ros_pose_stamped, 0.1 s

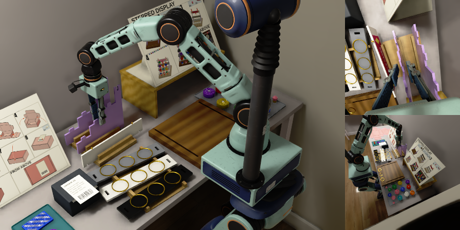R 558 239 130, 0 -1 -100, 100 2 0, 28. Base. Camera -635 1023 1206, 56 -56 -61, -71 -70 -1
pose: {position: {x: 0.5581, y: 0.2386, z: 0.1301}, orientation: {x: 0.699, y: 0.715, z: -0.003, w: 0.002}}
gripper: {position: 0.0276}
base: {forward: 0.0000, left: 0.0000, turn_left: 0.000}

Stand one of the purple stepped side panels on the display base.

pose: {position: {x: 0.5575, y: 0.2383, z: 0.1076}, orientation: {x: 0.699, y: 0.715, z: -0.001, w: 0.003}}
base: {forward: -0.0001, left: 0.0000, turn_left: 0.000}
